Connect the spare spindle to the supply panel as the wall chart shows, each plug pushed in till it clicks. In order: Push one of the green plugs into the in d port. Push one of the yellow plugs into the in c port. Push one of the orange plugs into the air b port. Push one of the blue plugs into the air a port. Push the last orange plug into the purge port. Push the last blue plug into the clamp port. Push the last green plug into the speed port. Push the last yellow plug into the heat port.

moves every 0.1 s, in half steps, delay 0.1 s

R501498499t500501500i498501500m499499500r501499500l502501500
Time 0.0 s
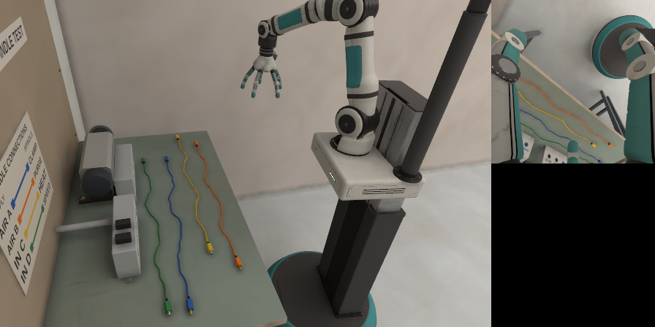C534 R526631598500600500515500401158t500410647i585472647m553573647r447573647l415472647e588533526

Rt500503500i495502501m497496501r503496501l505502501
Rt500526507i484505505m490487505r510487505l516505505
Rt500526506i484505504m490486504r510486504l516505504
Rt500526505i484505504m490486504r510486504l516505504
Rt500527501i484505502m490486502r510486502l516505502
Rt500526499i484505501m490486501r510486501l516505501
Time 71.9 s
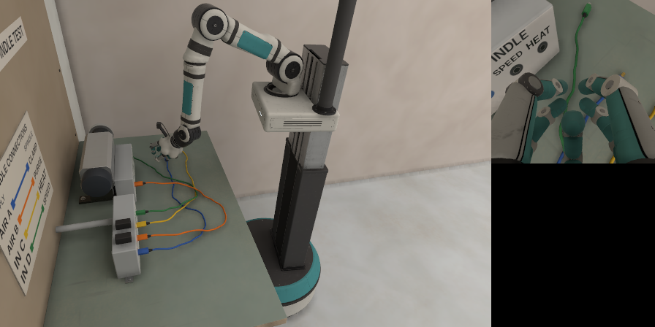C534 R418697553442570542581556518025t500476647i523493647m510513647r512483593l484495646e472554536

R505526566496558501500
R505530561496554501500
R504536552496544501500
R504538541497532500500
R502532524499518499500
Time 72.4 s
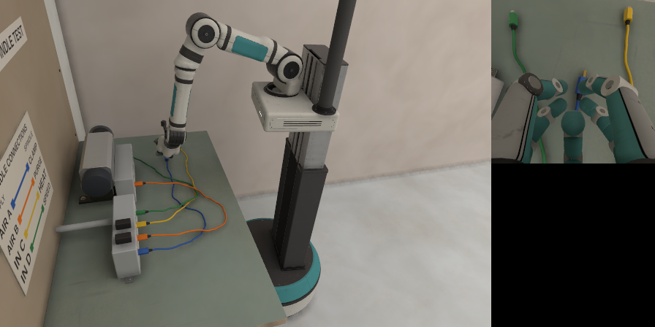C534 R419705570468571562578557475025t500476647i523493647m510513647r512483593l484495646e466562541

R500524511
R501512504
hold
hold
R501506504500506500500
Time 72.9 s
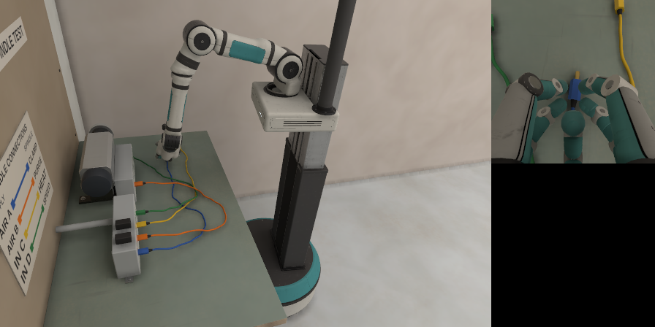C534 R419711573473572564577556469025t500476647i523493647m510513647r512483593l484495646e463568543

R500514506500514500500
R499524504500518500500
R500530503499518499500
R500526503
R501514504500504500500
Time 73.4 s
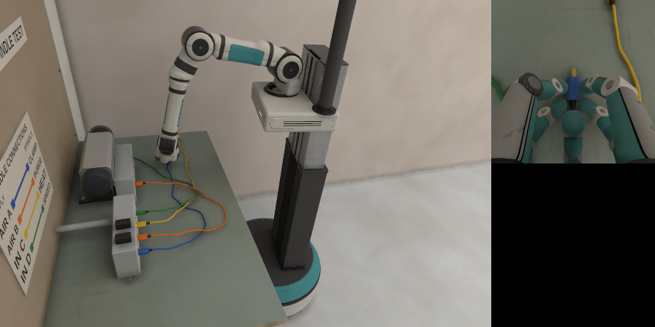C534 R419715574481572567573556460025t500476647i523493647m510513647r512483593l484495646e462573543

R503506503
hold
hold
hold
Rt500504500i496501500m492490494l511504495
hold
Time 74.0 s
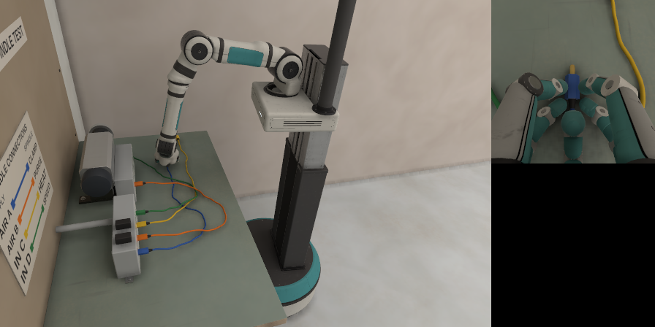C534 R419718574483572567572556459025t500476647i523493647m510513647r512483593l484495646e461576542

Rm493491494l511503495
Rm492491493l512504493
hold
Rm490491493l511506493
Rl510506493
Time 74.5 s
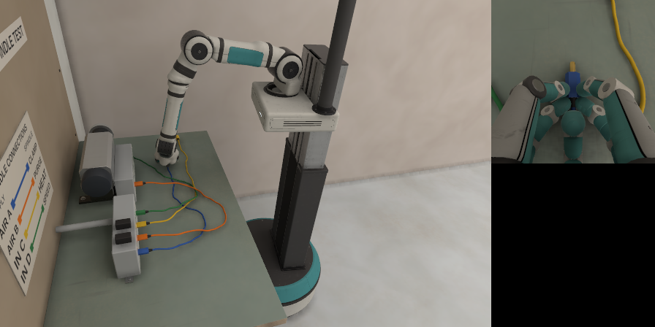C534 R419718574483572567572556459018t500479647i519494647m508507644r512483593l491495644e461576543

hold
hold
R501486501499500501500
R501470499499498501500
R503450492501488501500
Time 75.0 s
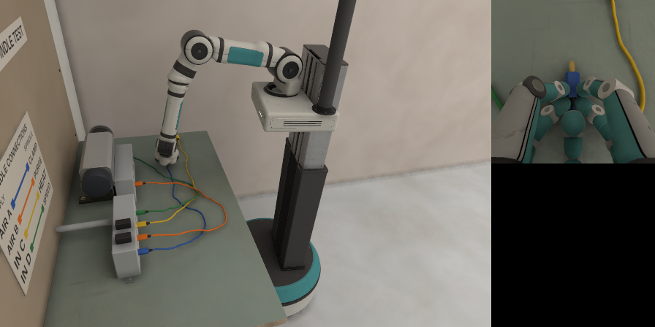C534 R419717574482572567572556459018t500479647i519494647m507506645r512483593l491495645e461575543

R506438483506476500500
R510442473507460499500
R511454466508450497500
R511466463510444496500
R510476465508442494500
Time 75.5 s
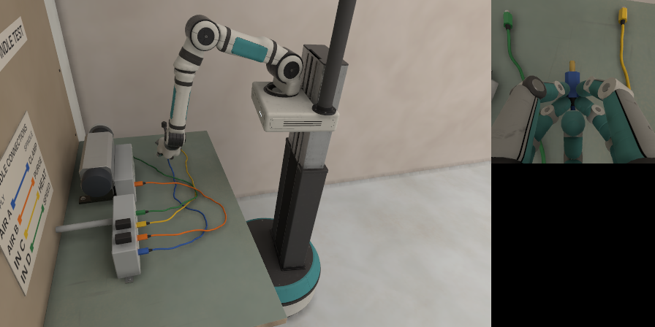C534 R420704568465570563580557482018t500479647i519494647m507506645r512483593l491495645e467562539

R510482462506442494500
R508486460503444494500
R508490458500444494500
R507492456499442493500
R505496455497442494500
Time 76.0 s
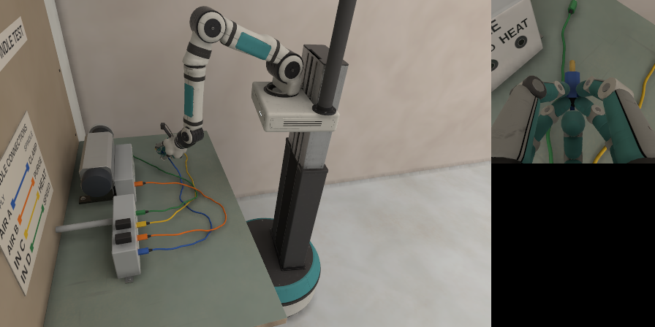C534 R421699556441569541580552528018t500479647i519494647m507506645r512483593l491495645e471555537

R503498455494444494500
R498502453491446494500
R494504452490448496500
R490510451489448497500
R484514451489452500500
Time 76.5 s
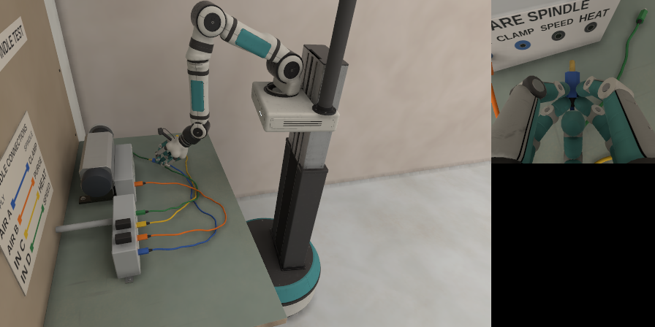C534 R421700542432574505560551562018t500479647i519494647m507506645r512483593l491495645e471552542

R473518456490462501500
R466518463492472503500
R469516478494484503500
R477510489497494503500
R489504497
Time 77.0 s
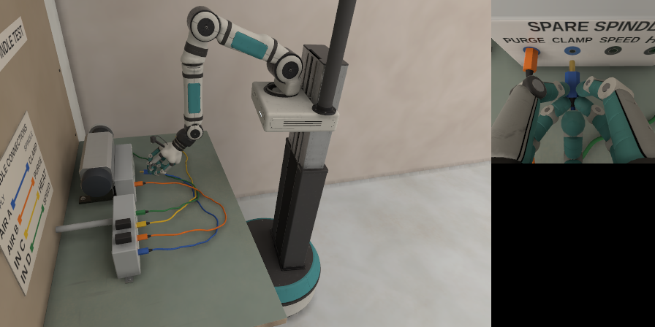C534 R414704530434572479538556574018t500479647i519494647m507506645r512483593l491495645e466558547

hold
hold
hold
R496498501503502492500
R492498500506502480500
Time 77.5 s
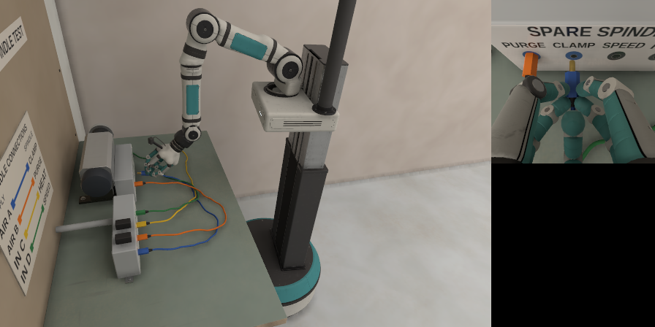C534 R413705529435573479538556574018t500479647i519494647m507506645r512483593l491495645e466559547

R489496500507502476500
R489496500507502479500
R490496499506502486500
R492496500
R492498500
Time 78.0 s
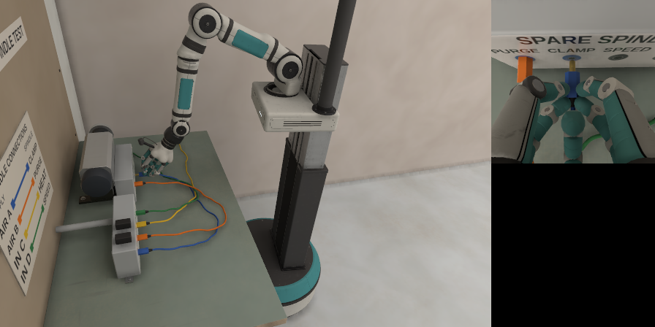C534 R410705529447583484547544576018t500479647i519494647m507506645r512483593l491495645e468554547

R492498500
R492496497
R489496497
R490496499
hold
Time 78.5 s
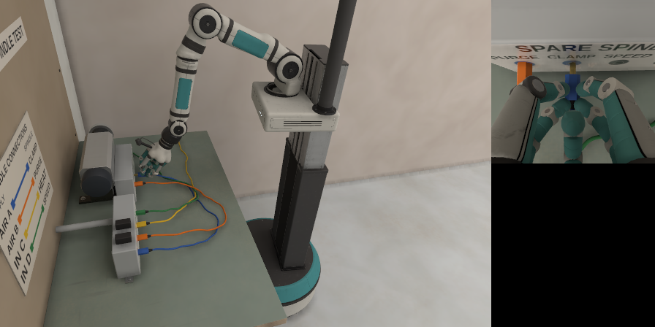C534 R408705528448584485548544576018t500479647i519494647m504509645r512483593l489498645e468555547

hold
R497494500
R501494501
R508496503
R513496504499500501500
R514498506
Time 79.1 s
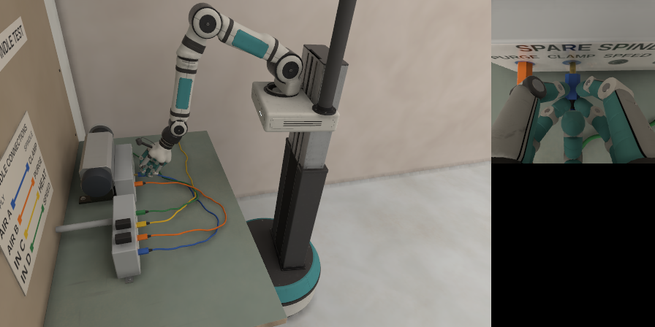C534 R409705528447584484548544576018t500479647i519494647m505507645r512483593l490496645e468554547

R511498506
hold
hold
hold
R500498503501498496500
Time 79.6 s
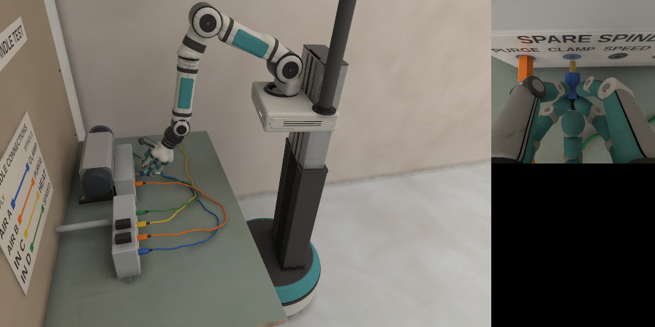C534 R411705529447583484548545576018t500479647i519494647m506507645r512483593l490496645e468554547

R499496501503498492500
R499496501503498489500
R499498501501498490500
R496498501501498493500
R492498500
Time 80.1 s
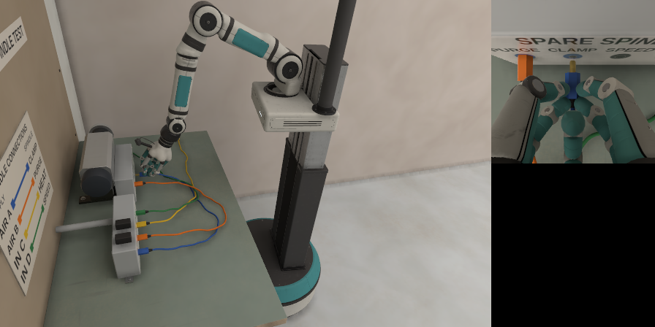C534 R410705529454587485549539578018t500479647i519494647m506507645r512483593l490496645e468553547

R490496499
R493498499
R493496499
R490496499
hold
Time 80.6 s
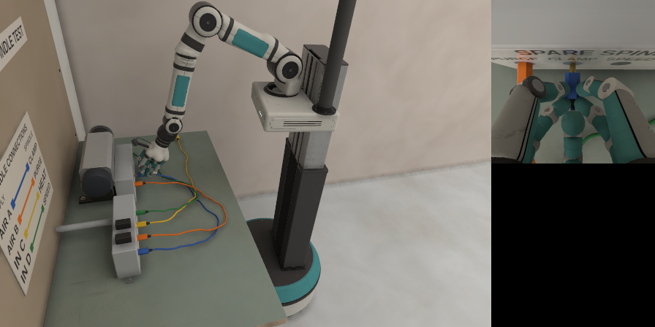C534 R408705528455588485549539578018t500479647i519494647m506507645r512483593l490496645e468553548

hold
hold
R490496499496500513500
R482496496493502524500
R480494494492502528500
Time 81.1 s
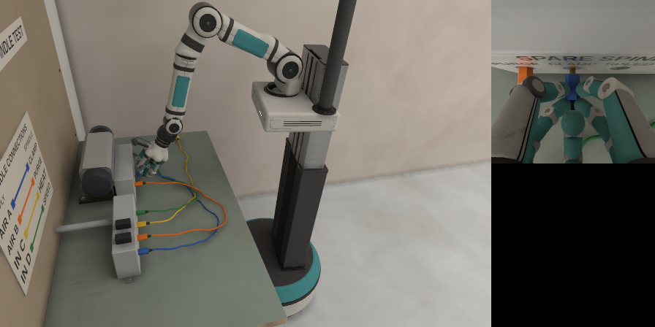C534 R406705528450585484547542577018t500479647i519494647m505508645r512483593l489497645e468554547

R479490493492500528500
R475490492490500530500
R472490492490500530500m496486492l515500492
R469490492493500521500l515499492
R463486489m496485492l515499492
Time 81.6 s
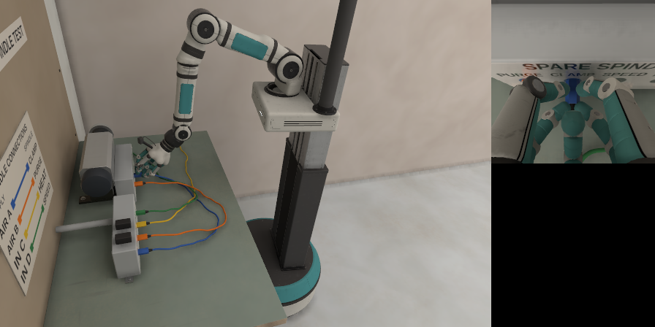C534 R404704527434572479538556574021t500479647i519494647m501514646r512483593l485502645e466559546

R463486489
R467490490
R480496494
R493502499
R503506503
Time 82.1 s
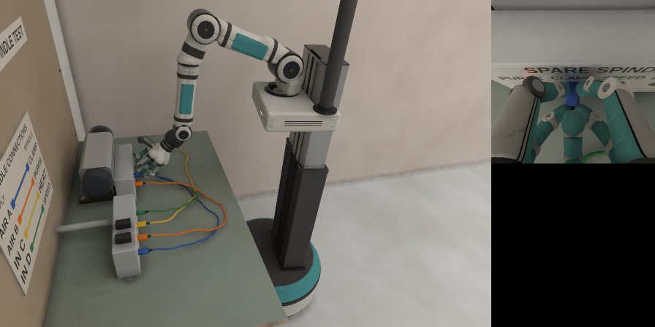C534 R403703527433571479537557573022t500479647i519494647m500516646r512483593l484505645e466559546

R510506504
R508502503
hold
Rl512504493
Rm492490492l511505493
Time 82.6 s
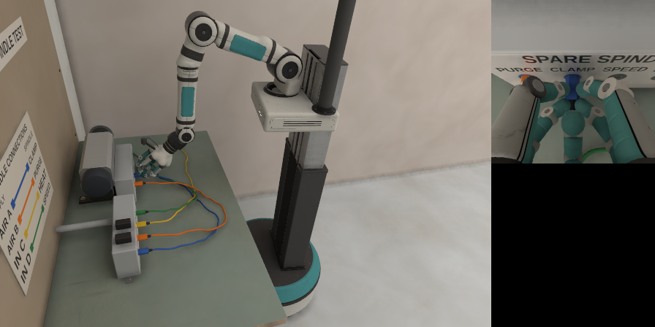C534 R405705527431569478536558573019t500479647i519494647m505509645r512483593l489497645e465561546

Rt500496500i504499500m503504500l495498500
Rm504505500l494498500
Rm505505500l494497500
Rm505505500l494497500
Rm502502501l498499501
Rm500499502l501500502
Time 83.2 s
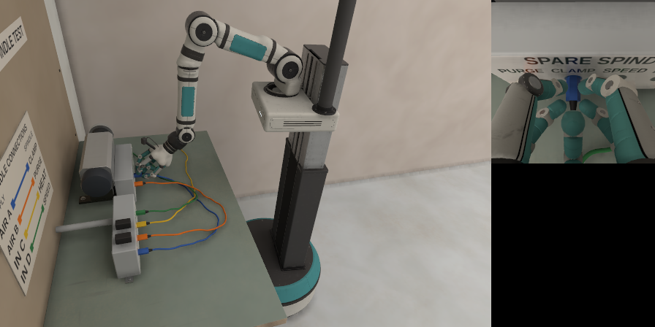C534 R405704527431569478535559573026t500476647i523493647m509514645r512483593l483495645e465561546

Rl503501502
Rl503500501
Rl502500500
hold
hold
R506488506
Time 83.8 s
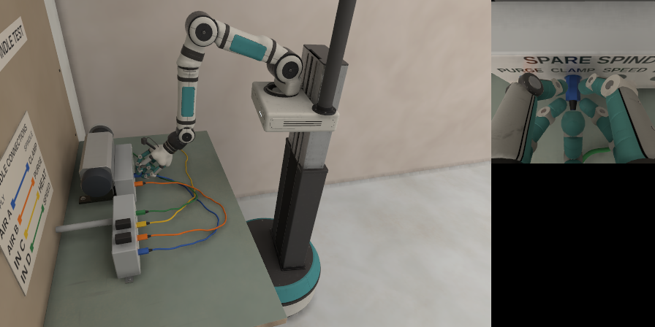C534 R405705527431569478535559573025t500476647i523492647m509514647r512483593l484495647e465561546

R510474513
R514460537500506500500
R517454562501512499500
R507460589503520497500
R493474606504528496500
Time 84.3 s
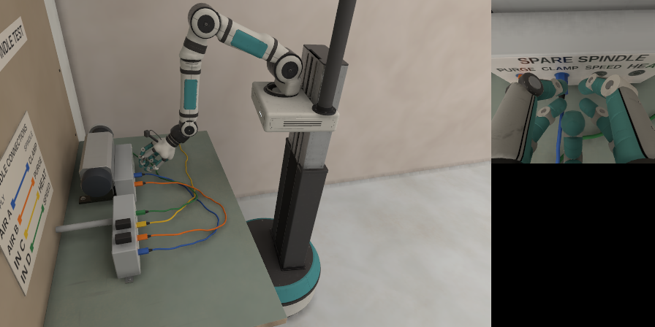C534 R408697534430569481539558572025t500476647i523492647m509514647r512483593l484495647e467554550

R476490612507534496500
R459498609508538497500
R445508603508540497500
R437514598506540497500
R427518591501540499500
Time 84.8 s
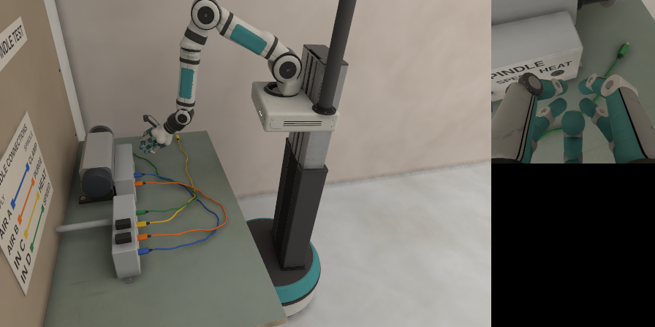C534 R400695563431572506560553560025t500475647i523493647m509514647r512483593l484495647e466551562

R420524584499538501500
R415530574497536503500
R417534564494532503500
R429538548494526503500
R448540533494518503500
